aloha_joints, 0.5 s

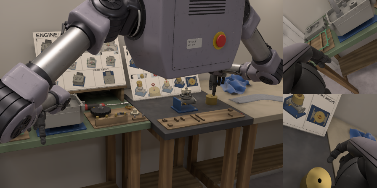R joints -8 49 93 20 -59 53, 439 -603 65, 0 0 -100, 76 -65 0, 45, tips 15 5 122, 24 87 123, 5 44 74, -11 40 66, -27 38 60. L joints -49 56 142 4 -55 53, 292 342 117, 0 0 -100, -100 0 0, 96, tips 15 12 123, 26 -105 124, 5 -106 125, -16 -106 122, -40 -102 103. Torso joints 713. Base. Camera -708 611 597, 79 -53 -32, -55 -83 2
[-0.863, 0.969, 2.487, 0.063, -0.952, 0.932, 1.00, 0.015, 0.012, 0.123, 0.026, -0.105, 0.124, 0.005, -0.106, 0.125, -0.016, -0.106, 0.122, -0.040, -0.102, 0.103, -0.140, 0.855, 1.627, 0.353, -1.021, 0.917, 0.47, 0.015, 0.005, 0.122, 0.024, 0.087, 0.123, 0.005, 0.044, 0.074, -0.011, 0.040, 0.066, -0.027, 0.038, 0.060, 0.713, 0.000, 0.000, 0.000]

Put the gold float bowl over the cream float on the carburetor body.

[-0.856, 0.955, 2.488, 0.070, -0.958, 0.914, 1.00, 0.015, 0.012, 0.123, 0.026, -0.105, 0.124, 0.005, -0.106, 0.125, -0.016, -0.106, 0.122, -0.040, -0.102, 0.103, -0.107, 0.781, 1.543, 0.305, -0.972, 0.866, 0.46, 0.015, 0.005, 0.121, 0.024, 0.087, 0.123, 0.005, 0.044, 0.074, -0.011, 0.040, 0.066, -0.027, 0.038, 0.060, 0.713, 0.000, 0.000, 0.000]
